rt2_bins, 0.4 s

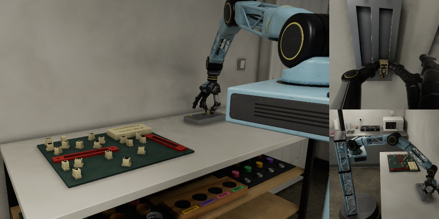R 721 -603 57, 5 0 -100, 98 -19 5, 18, tips 0 -22 176, 30 101 173, 0 19 178, -30 100 173. Base. Camera -106 765 395, 64 -74 -21, -75 -66 2

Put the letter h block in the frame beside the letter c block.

0 128 128 128 128 128 128 227 128 124 129 128 128 128 128 133 130 128 128 128 128 128 128
